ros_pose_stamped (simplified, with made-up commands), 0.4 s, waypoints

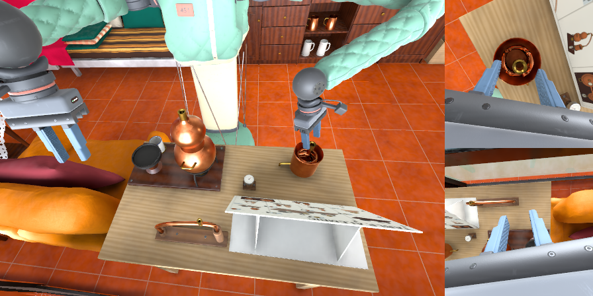R 800 -178 443, 35 3 -94, 9 -100 0, 34. L 571 391 171, 21 23 -95, 74 -67 0, 56. Camera 1022 148 762, -58 -8 -81, -3 100 -8
right_pose: {position: {x: 0.8003, y: -0.1777, z: 0.4429}, orientation: {x: -0.984, y: -0.042, z: -0.176, w: 0.006}}
right_gripper: {position: 0.0336}
left_pose: {position: {x: 0.5713, y: 0.3913, z: 0.1715}, orientation: {x: -0.901, y: -0.403, z: -0.146, w: 0.063}}
left_gripper: {position: 0.0560}

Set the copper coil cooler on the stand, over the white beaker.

right_pose: {position: {x: 0.8005, y: -0.1776, z: 0.4427}, orientation: {x: -0.984, y: -0.042, z: -0.176, w: 0.006}}
left_pose: {position: {x: 0.5777, y: 0.3976, z: 0.1412}, orientation: {x: -0.902, y: -0.402, z: -0.146, w: 0.063}}
